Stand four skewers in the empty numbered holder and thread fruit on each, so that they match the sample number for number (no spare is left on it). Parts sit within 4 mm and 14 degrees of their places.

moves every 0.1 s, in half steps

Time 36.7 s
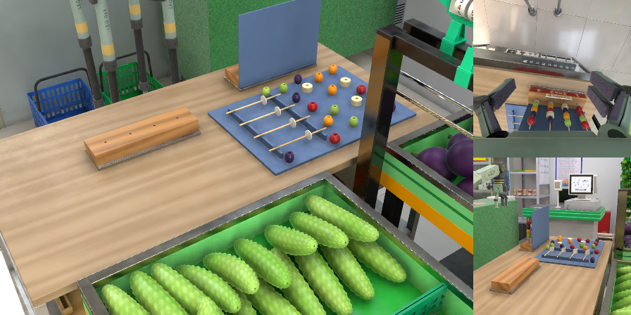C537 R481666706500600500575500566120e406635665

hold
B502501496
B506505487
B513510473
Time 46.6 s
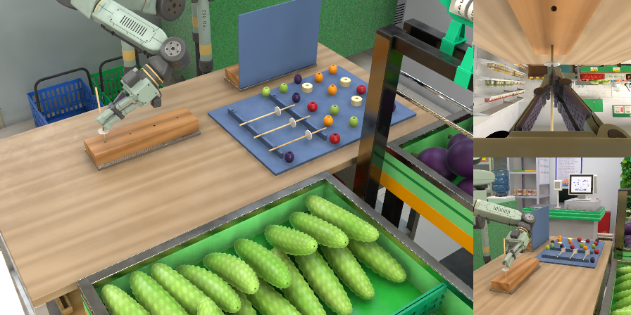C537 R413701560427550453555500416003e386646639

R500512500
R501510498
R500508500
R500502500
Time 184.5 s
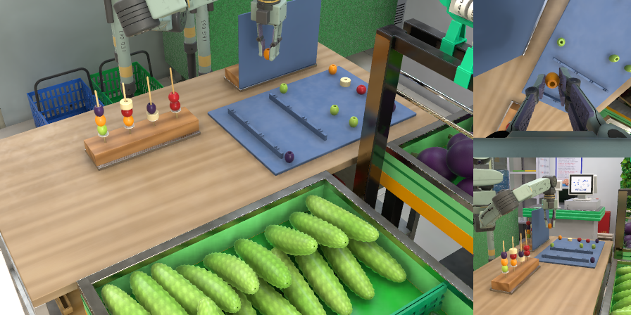C537 R518686624501600500590499456024e431647596

R388464428501514503500
R388466428501514503500e386502531
R385468425499516502500e386490547
R384470427499516502500e393494552
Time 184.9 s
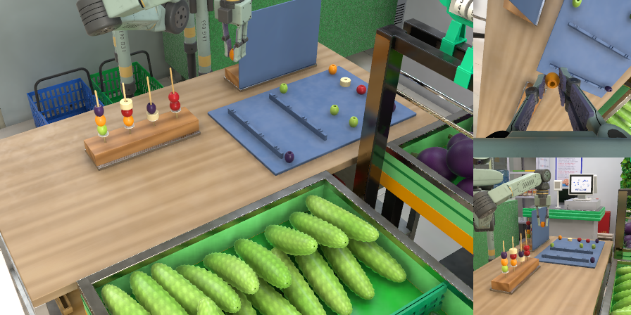C537 R491678607501600500583499445024e406648603

R386474428499516502500e402488560
R385476425501514503500e413486564
R385478425499514502500e423482568
R384482427499512502500e436494558
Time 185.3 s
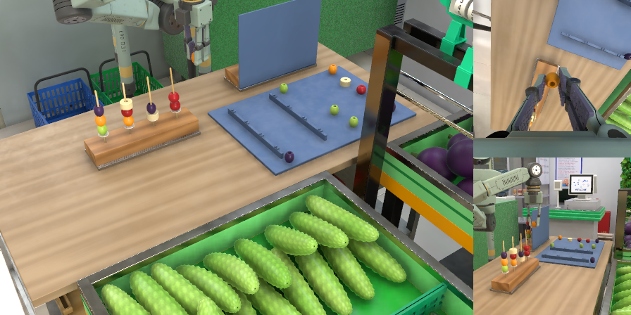C537 R467672592501600501577500436024e387646616

R382486426499510502500e444490560
R388492428499508502500e457492551
R409494440e472500531
R431498455e483508514
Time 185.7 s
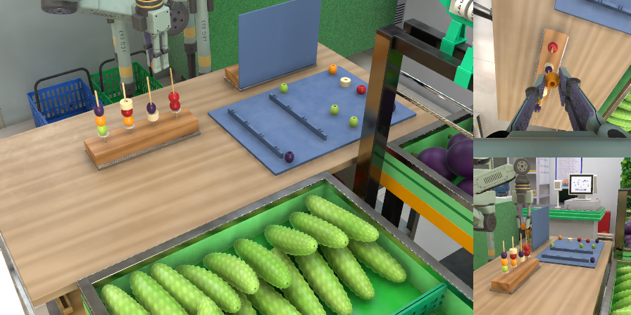C537 R446670579501600500573500432024e378645626

R460500473
R480500486
hold
hold
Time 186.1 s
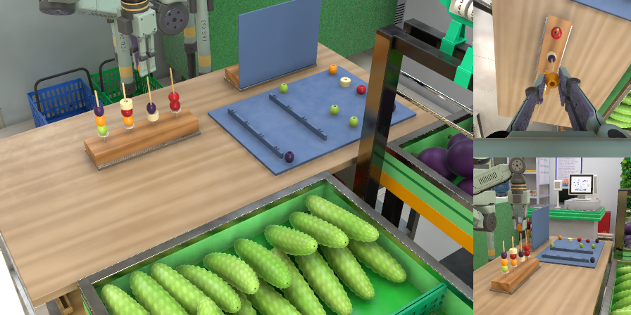C537 R438670574500600500573500432024e376646627

hold
hold
hold
R505502504
R509504509
